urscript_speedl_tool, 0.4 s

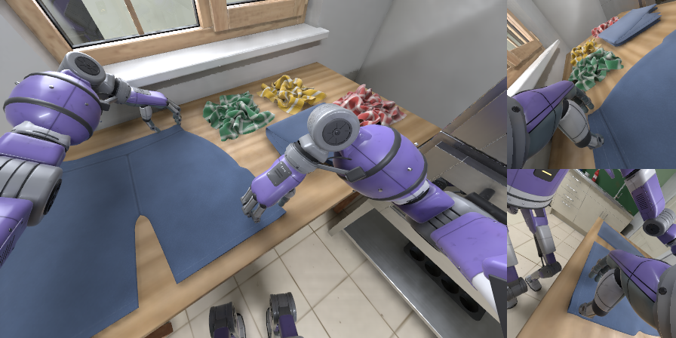R 37 379 154, -4 100 -2, -88 -4 -48, 56, tips 15 11 124, 21 82 126, 4 82 125, -12 83 122. L -291 378 453, 4 100 2, -81 5 -58, 55, tips 15 -12 124, 21 -82 125, 4 -82 125, -13 -82 122. Base. Head -9 54. Camera 1214, 0 81 58, 100 0 0

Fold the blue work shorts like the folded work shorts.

speedl(in_tool([0.000, -0.002, 0.032, 0.00, 0.00, 0.00]), a=5) # right
rq_move(108) # right
set_thumb([0.000, 0.000, 0.000]) # right
set_index([0.000, 0.000, 0.000]) # right
set_middle([0.000, 0.000, 0.000]) # right
set_ring([0.000, 0.000, 0.000]) # right
speedl(in_tool([0.001, 0.003, 0.033, 0.00, 0.00, 0.00]), a=5) # left
rq_move(108) # left
set_thumb([0.000, 0.000, 0.000]) # left
set_index([0.000, 0.000, 0.000]) # left
set_middle([0.000, 0.000, 0.000]) # left
set_ring([0.000, 0.000, 0.000]) # left
set_base([0.000, 0.000, 0.000])
set_head([0.00, 0.00])
